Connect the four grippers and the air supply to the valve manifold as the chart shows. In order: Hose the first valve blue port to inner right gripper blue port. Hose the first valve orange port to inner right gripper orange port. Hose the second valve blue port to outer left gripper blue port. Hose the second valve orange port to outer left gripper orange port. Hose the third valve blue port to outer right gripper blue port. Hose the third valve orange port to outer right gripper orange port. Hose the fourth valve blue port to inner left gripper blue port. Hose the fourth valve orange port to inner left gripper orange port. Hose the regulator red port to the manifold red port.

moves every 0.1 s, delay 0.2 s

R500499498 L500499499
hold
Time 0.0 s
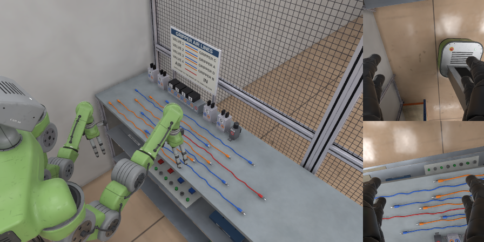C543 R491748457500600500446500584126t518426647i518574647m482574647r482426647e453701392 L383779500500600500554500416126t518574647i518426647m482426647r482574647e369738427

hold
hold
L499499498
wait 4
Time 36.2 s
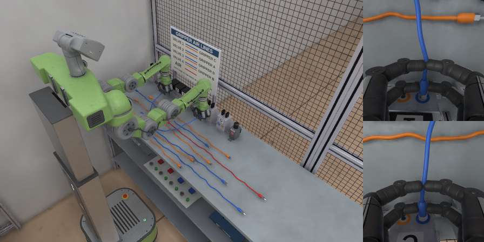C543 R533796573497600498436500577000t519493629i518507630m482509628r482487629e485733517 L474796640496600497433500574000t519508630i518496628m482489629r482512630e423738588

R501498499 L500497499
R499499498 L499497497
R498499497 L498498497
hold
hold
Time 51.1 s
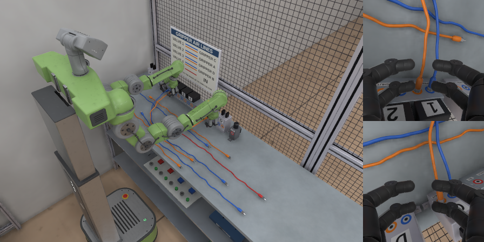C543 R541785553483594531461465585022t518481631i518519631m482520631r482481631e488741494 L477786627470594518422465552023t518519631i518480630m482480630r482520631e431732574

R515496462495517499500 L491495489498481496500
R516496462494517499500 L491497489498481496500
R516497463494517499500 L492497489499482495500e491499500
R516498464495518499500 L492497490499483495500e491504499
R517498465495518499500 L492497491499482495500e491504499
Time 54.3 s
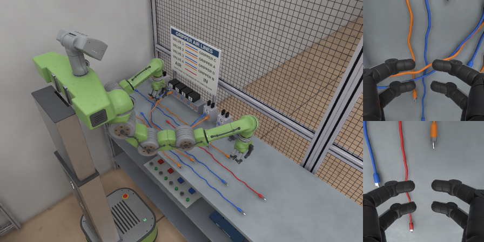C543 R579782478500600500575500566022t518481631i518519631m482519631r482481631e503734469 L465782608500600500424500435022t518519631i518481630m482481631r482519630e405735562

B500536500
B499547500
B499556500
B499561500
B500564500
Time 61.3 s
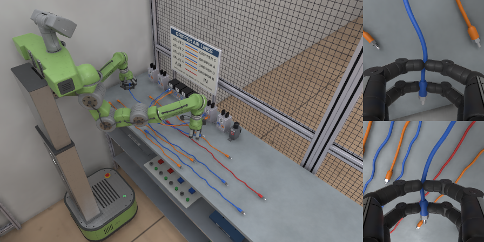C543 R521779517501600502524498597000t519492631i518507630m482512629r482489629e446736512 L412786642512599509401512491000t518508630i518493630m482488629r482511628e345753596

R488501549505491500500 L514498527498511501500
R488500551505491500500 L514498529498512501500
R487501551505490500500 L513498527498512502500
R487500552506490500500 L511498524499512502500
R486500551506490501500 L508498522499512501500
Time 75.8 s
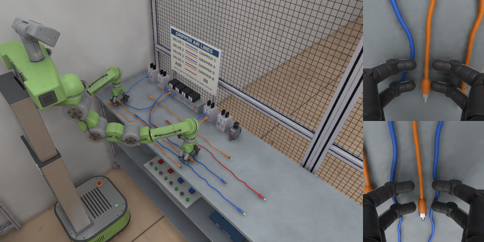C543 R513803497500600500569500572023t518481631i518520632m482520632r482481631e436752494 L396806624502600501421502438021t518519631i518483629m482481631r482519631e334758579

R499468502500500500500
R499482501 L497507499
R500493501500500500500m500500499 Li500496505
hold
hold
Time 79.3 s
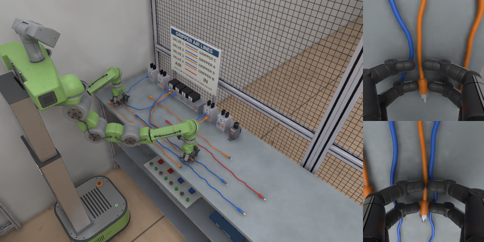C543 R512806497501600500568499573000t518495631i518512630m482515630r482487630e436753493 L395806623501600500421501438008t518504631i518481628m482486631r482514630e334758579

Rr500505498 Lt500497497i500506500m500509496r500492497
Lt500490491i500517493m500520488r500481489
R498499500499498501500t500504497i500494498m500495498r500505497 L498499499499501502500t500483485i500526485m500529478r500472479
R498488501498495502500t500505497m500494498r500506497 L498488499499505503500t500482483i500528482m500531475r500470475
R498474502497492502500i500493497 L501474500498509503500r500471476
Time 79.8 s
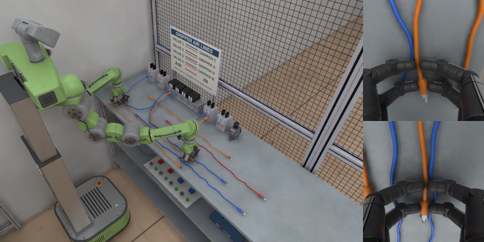C543 R513806497501600500568499573000t518495631i518512629m482514629r482489630e436753493 L395807623501600500421501438002t518501629i518483627m482488630r482512630e334758579

R498462502497489502500t500506496i500492496m500492497r500507496 L503464501498512503500t500481483r500471477
R496461502496486503500i500491496r500508496 L504465503498514505500i500527482
R496467503495484503500t500507495m500491496r500509496 L507474504498516506500
R497476504494483503500t500508494i500489495m500490495r500510495 L510483505499517507500
R497481504494483503500i500489494m500489494r500511494 L511489506500517507500t500480482m500531476r500470477
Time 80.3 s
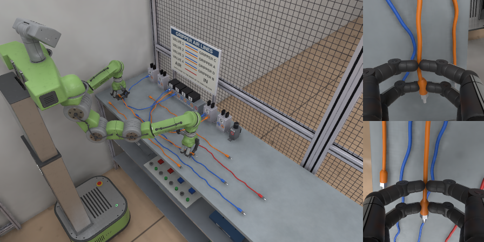C543 R512793497497600495555505583000t518495631i518511629m482513629r482489630e438745495 L397794624495600498412494453000t518501630i518485627m482488629r482511629e339749582

R497484503494483503500t500509493i500488493m500488494r500512493 L512492506501516507500i500527481
R496486503494483503500t500510493i500487493 L511495505501516507500t500480481m500532475
R496488503494483502500m500487493r500513492 L511496504502516507500r500470476
R496489503494484501500t500511492i500486492m500486492r500514491 L510497505503515506500e518494503
R496490503495487501500i500485491m500485491r500515491e498495505 L508497504503513505500e515493502
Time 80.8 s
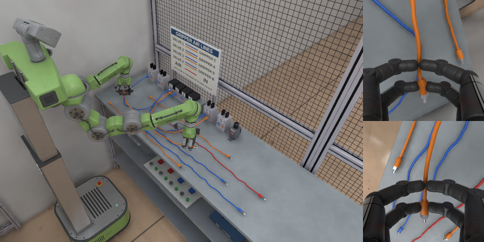C543 R511783499496598483526517595000t518495631i518511630m482513630r482489630e438736499 L403788627481598501403481482000t518501631i518485628m482488630r482510629e350741586

R496492502496490500500t500512491i500484490m500484491r500516490 L506497503502510504500e511495501
R497496501497493500500i500483490 L504499502501507502500e508499501
Rt500513490i500482489m500483490r500517489 L501499501501504501500
Rm500482489r500518488
R498499500t500514489i500481488m500481489r500519488
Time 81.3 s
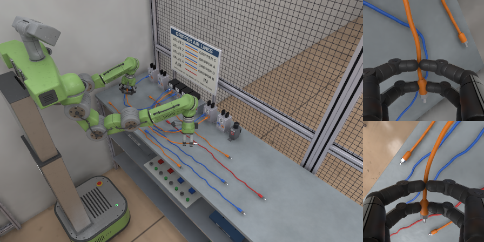C543 R510779500499597474504526597000t518495631i518511630m482513630r482489630e436733501 L408787629473596510404472502000t518501631i518485628m482488630r482510629e357738587

Ri500480488m500481488r500519487
Rt500515488i500480487m500480487r500520486
Ri500479486m500479486r500521485
Rt500516487i500478485m500478486r500522485
Rm500478485r500522484 B504499500
Rt500517486i500477484m500477484r500523483 B513498500
Rm500476484r500524483 B526496499
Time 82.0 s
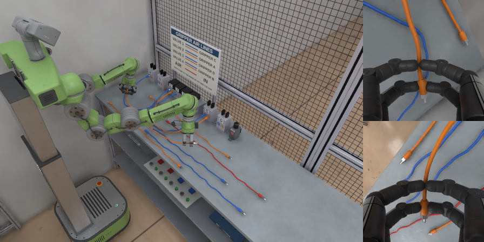C543 R510779500499597474503526597000t518496632i518511630m482513630r482489630e436733501 L408787629473596511404472503000t518501631i518485628m482488630r482510629e357738587

Rt500518485i500475483m500476483r500524482 B536494499
Ri500475482m500475482r500525481 B539493499
Rt500519484i500474481m500474482 B537493500
Rt500519483i500474480m500474481r500526480 B529495500
Rt500520482i500473479m500473480r500527479 B516497500
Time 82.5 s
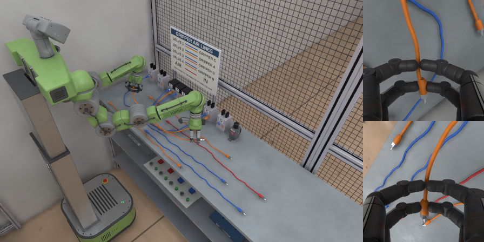C543 R522779507499597474504526597000t518496632i518511630m482513630r482489630e448733509 L420787636473596511404472503000t518501631i518486628m482488630r482510629e369739594

Ri500472479r500528478
Ri500472478m500472478r500528477
Rt500521481i500471477m500471478r500529476
Rm500471477
Rt500522480i500470476m500470476r500530475
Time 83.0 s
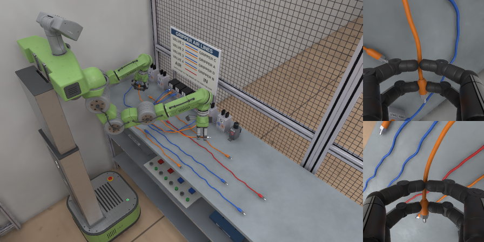C543 R528778511499597474504526597000t518496632i518511630m482513630r482489630e454733512 L426786640473596511404472503000t518501631i518486628m482488630r482510629e375738598

Rt500522479i500470475r500530474 Lt500479480
Ri500469474m500469475r500531473
Rt500523479
hold
hold
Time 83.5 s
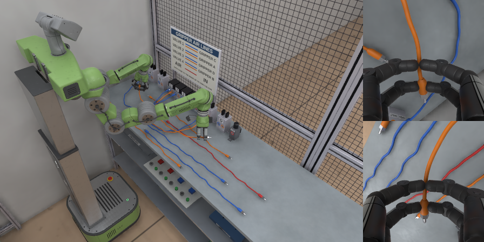C543 R530779511499597474503526596000t518496632i518511630m482513630r482489630e455733513 L428787641472596510404472503000t518501631i518486628m482488630r482510629e376738598

Rt500523478
hold
hold
hold
hold
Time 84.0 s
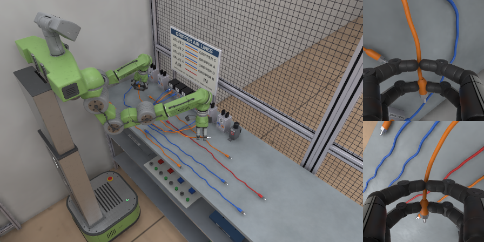C543 R529779511499597474504526597000t518496632i518511630m482513630r482489630e455733513 L427787640473596511404472503000t518501631i518486628m482488630r482510629e376738598

R494498511502498500500 L500499505500502500500
R492499524504497500500 L504499511499505501500
R490500536506495500500 L507499516498507501500e513495511
R488501543507494501500 L508499520498508502500e514492513
R486500547508494501500 L508499521499508502500e515491513
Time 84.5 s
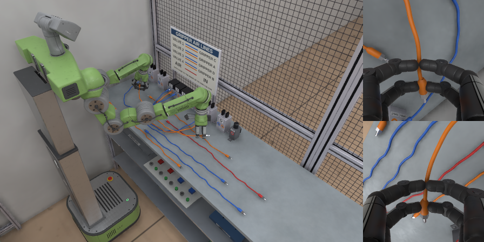C543 R528779516500597477501523597000t518496632i518511630m482513630r482489630e454734514 L428786642472595511404471506000t518501631i518486628m482488630r482510629e378738600

R485499549509493501500e498501508 L508499520499509501500e514495513
R485499549509493502500 L506498519498510501500
R484500549509493502500 L504498517498510502500
R483500550509493502500 L502498516499510502500
R481501549509493502500 L501498515499509502500
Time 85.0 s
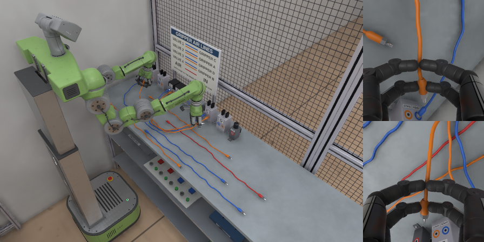C543 R521779541500600491489509599000t518496632i518511630m482513630r482489630e451735521 L433786653470595512408468522000t518501631i518486628m482488630r482510629e385735607

R477501546509493502500 L500498513499509502500
R473501544510493503500 L498498512499509502500
R470502543510492504500e497505506 L497498511500510502500e503499505
R469502542510492503500 L497498510500510502500
R469503541509493503500 L497500510499509502500i500528481
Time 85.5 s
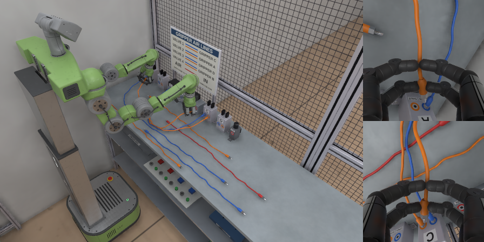C543 R511780568496600507476492597000t518496632i518511630m482513630r482489630e448739528 L434786661468594514415465539000t518501631i518486628m482488630r482510629e389735611

R470504541509493504500 L497502510499509502500
R470503542509493505500 L498502511500510501500
R470503542509492505500 L499505510500510501500i500528480
R471504542509491504500 L499508510500510501500m500533474
R474506541509491504500 L499510510500509501500
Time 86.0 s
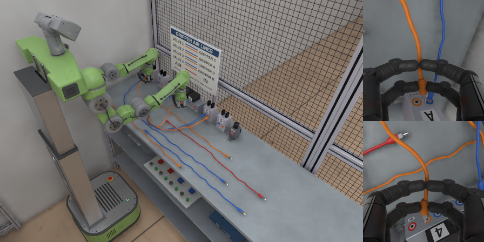C543 R495782591487597522464475590000t518496632i518511630m482513630r482489630e443743534 L433786667467593519425462554000t518501631i518486628m482488630r482510629e390736613

R481513536507489504500 L500512510500509500500
R490519530504487503500 L501512509501509500500r500469475
R498520522502488501500 L501511508501507500500
R501517515502489500500 L501509506500506499500
R502512508502492499500 L500506503500504499500
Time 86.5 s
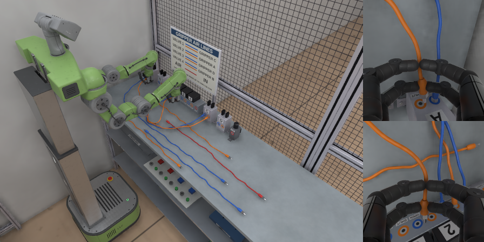C543 R484788612475592529450462578000t518497632i518511630m482513630r482489630e444745543 L434792673469592524436461566000t518501631i518486628m482488630r482510629e390741614

R501507503501495499500 L499504501501503500500
R500503500
L498500499
hold
R500499499
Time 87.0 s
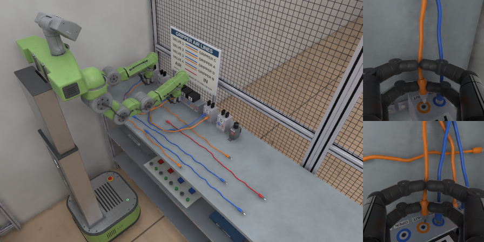C543 R484795618471592527440461570000t518497632i518511630m482513630r482489630e447743547 L435796676471592527440461570000t518501631i518486628m482488630r482510629e389743615

hold
hold
R500499498
L500498498
hold
hold
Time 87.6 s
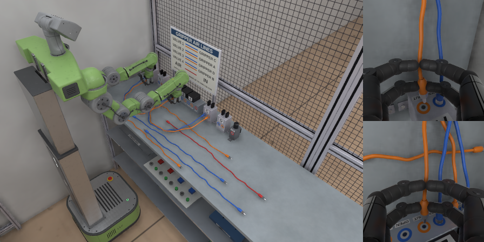C543 R485795617471592527440461570000t518497632i518511630m482513630r482489630e447743547 L435796676471592527440461570000t518501632i518486628m482488630r482510629e389743615

hold
R501500500 L499499501498504501500
R502500501 L500498503496507502500
R503500502 L501498504497505502500
R503499502 L502498503
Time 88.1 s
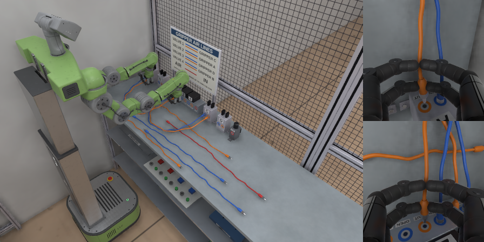C543 R485795618471592527440461570000t518497632i518511630m482513630r482489630e447743547 L435796676471592526443462573000t518501632i518486628m482488630r482510629e389743615

R503499502 L502499502
R503498503 L503499503
R504499503 L504499504
R504499504 L504499504
R503499502 L503499502
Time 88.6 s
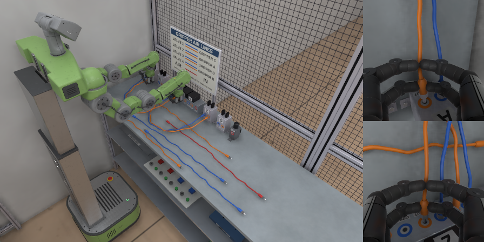C543 R488795619471592527440461570000t518497632i518511630m482513630r482489630e449741549 L437795678470592525446462575000t518501632i518486628m482488630r482510629e392740617

Lt500478479
Rm500469475
R502499501
hold
R505498504 L505498504501501499500
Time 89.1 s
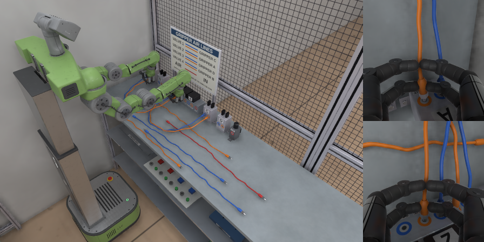C543 R488795620471592527440461570000t518497632i518511630m482513630r482489631e450739550 L437796679470592525446462575000t518501632i518486628m482488630r482510629e393738618

R508498506500500499500 L508497507502502498500
R510498507 L509496508501502498500
R511497509501500499500 L511496509
R510498508i500468473 L511498509
Rr500532472
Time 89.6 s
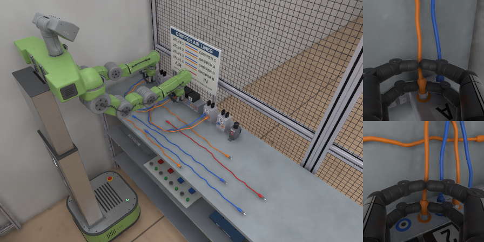C543 R490795622471592527440461570000t518497632i518511630m482512630r482489631e452737552 L439795681473592527448462576000t518501632i518486628m482487630r482510630e394737619

R505498503 L505498503
R501498500m500469474 L501499500
R499499498 L500499498
R498499497 L499499497
R498499497 L499499497r500469474
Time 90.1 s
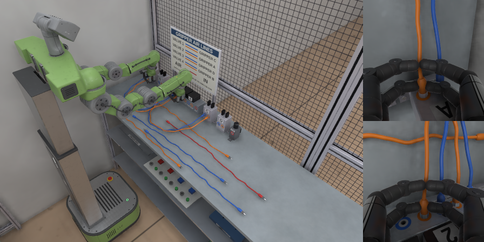C543 R490795622472592527440461570000t518496632i518510630m482512630r482489631e452737552 L439795681473592527448462576000t518501632i518486628m482488630r482510630e394737619

hold
hold
R499499499t500521480i500470476m500470477r500530475 L500499499t500480480i500526482m500531475r500471476
R500499499t500509489i500482487m500482488r500518487 L501499500t500493489i500516491m500520487r500483487
R500499499t500492497i500500497m500498497r500500497 Lt500510497i500502500m500502497r500500498
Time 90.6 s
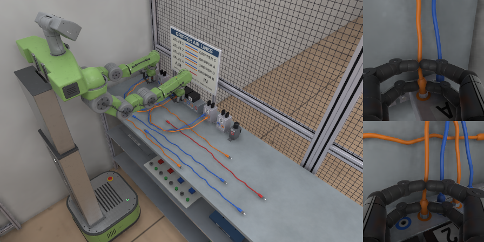C543 R490795622472592527440461570000t518496632i518510630m482513630r482489631e451739551 L439795681473592527447462576000t518501632i518486628m482488630r482510630e393739618

R500498499500501500500t500485499i500508500m500506500r500492500 L501498499500499500500t500516499i500495503m500494500r500508500
R501490495500504500500t500486499i500511501m500507500r500491500 L502489495500496500500t500516500i500492504m500492500r500509501
R502481488500507500500t500491500i500509502m500508501r500491501 L501479490500492500500t500510501i500492503m500493501r500508501
R502478480499511499500t500498500m500503501r500497500 L495477488499487499500t500502500i500497500m500497500r500503500
R502481474498514498500 L488481488498484498500
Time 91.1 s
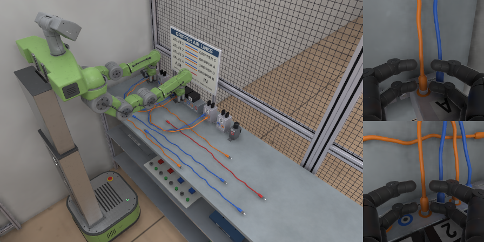C543 R491792620473592528443461572020t518481631i518517630m482518630r482482630e451739550 L440793680472592526444462574021t518519631i518482631m482482630r482518630e394737618

R503486470497515498500m500499500r500501500 L483486491498482497500m500501500r500499500
R504490469496516498500 L481491494498481497500
R505494470495517499500 L480495496498481496500e491497506
R507496470495517499500 L480497496498481496500
R508496470495516499500 L480499496498481496500
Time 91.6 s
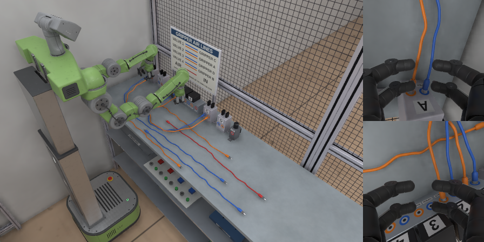C543 R493784606485594530463466586022t518481631i518519630m482519631r482481631e446745540 L434785675470594515423467554022t518519630i518481630m482481630r482519631e391731619

R508497471495516499500 L480500495498481496500
R509497472495516499500 L481500495498481496500
R509498472495516499500 L481501496499481496500
R510498473495517499500 L481502496500481496500
R510499474495517500500 L480503496500481496500
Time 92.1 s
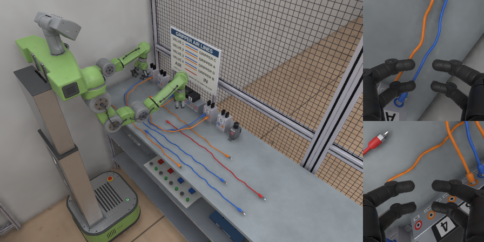C543 R498783591495597526491474596022t518481631i518519630m482519631r482481631e442748533 L424785673475597502406476524022t518519630i518481630m482481630r482519631e383731620

R511499474495516500500 L481503496500481496500
R511499474495516500500 L481503495500481496500
R512498473495516500500 L481503495500481496500
R511498474495516501500 L481504495501481496500
R511499474495517501500 L481504496502481496500
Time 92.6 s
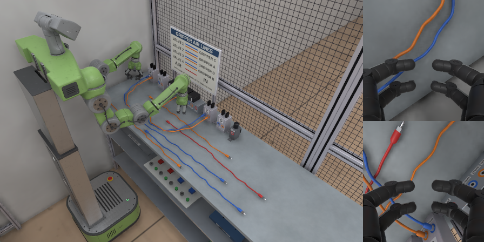C543 R505783576502598518521482596022t518481631i518519630m482519631r482481631e441749528 L414787671484599496402483489022t518519630i518481630m482481630r482519631e373732617

R511499474496517501500 L481504496502482496500
R512499474496516501500 L481504496502482496500e484510491
R512498474495516502500 L481504495502481497500e485514491
R512498474495516502500 L481504495502481497500e485514490
R511498475496516502500e507489495 L482504495502482497500e486515489
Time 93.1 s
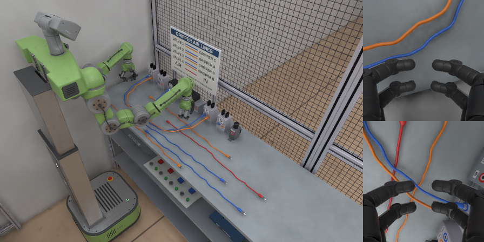C543 R511782562504600509550490586022t518481631i518519630m482519631r482481631e444748525 L404789669493600495411492456022t518519630i518481630m482481630r482519631e362735612

R510499476497515502500e507487494 L482504496503482497500e487516489
R510498478497514502500 L484503496503484498500e489514490
R508499482497512502500 L487503496502487499500e492510492
R505499487498508501500e505497500 L491502497501491499500e494508495
R502499493499504500500e502495499 L495501499501495499500
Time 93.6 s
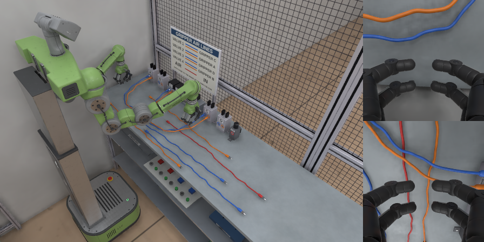C543 R517782550501600502572498569022t518481631i518519630m482519631r482481631e448743522 L396791667500600499429499429022t518519630i518481630m482481630r482519631e354744605

L497500499
R499499499
hold
hold
B499495500
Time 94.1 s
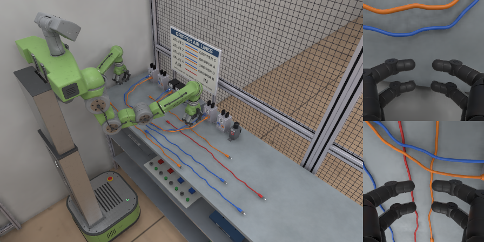C543 R518782547500600500576500565022t518481631i518519630m482519631r482481631e449741521 L394792667501600500434501425022t518519630i518481630m482481630r482519631e352746603

B496487500
B492477500
R501500495 B488468500
B486459500
B484452499
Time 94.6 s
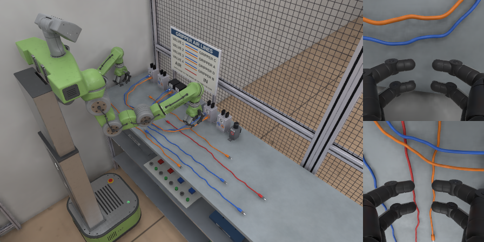C543 R521782541500600500576500565022t518481631i518519630m482519631r482481631e451741516 L396792661501600500434500425022t518519630i518481630m482481630r482519631e354746598

B482446499
L500500500 B480442500
B479439500
B478438500
B478438500
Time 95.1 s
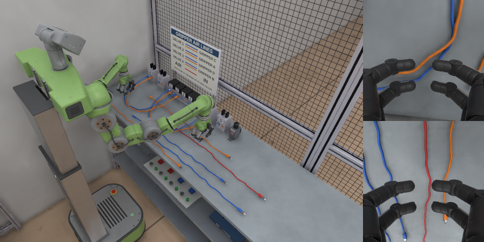C543 R532782513500600500576500565022t518481631i518519630m482519631r482481631e461741490 L408792633501600500434501425022t518519630i518481630m482481630r482519631e365746573

B479440500
B480442499
B482447499
B484453500
B486460500
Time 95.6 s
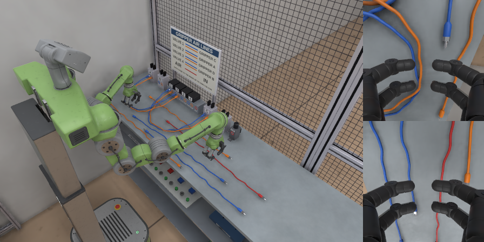C543 R545782480500600500576500565022t518481631i518519630m482519631r482481631e474741458 L421792600501600501434501425022t518519630i518481630m482481630r482519631e378746540

B489468500
B492478500
B496487500
hold
hold
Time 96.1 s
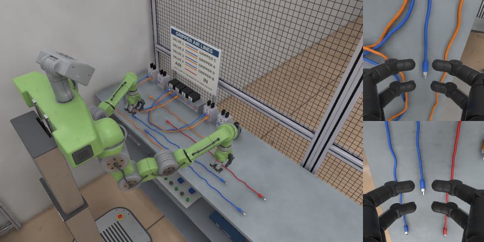C543 R552782463500600501576500565022t518481631i518519630m482519631r482481631e482741438 L428791583500600501434501425022t518519630i518481630m482481630r482519631e385746521

hold
hold
hold
R499512496500499500500 L499506496
R499526495500497500500 L499515495
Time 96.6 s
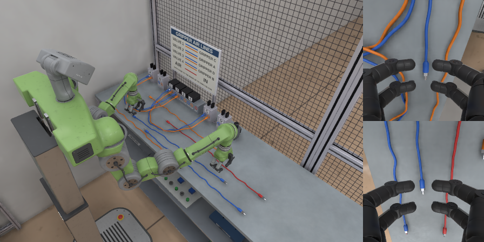C543 R552782464500600500576500565022t518481631i518519630m482519631r482481631e482741437 L428792584501600500434501425022t518519630i518481630m482481630r482519631e386746520

R499537496500497500500 L499522495500499501500
R499541497501497500500 L499525497
R498539498 L498524498
R499532498 L499519499
R499522498500500499500 L499513499
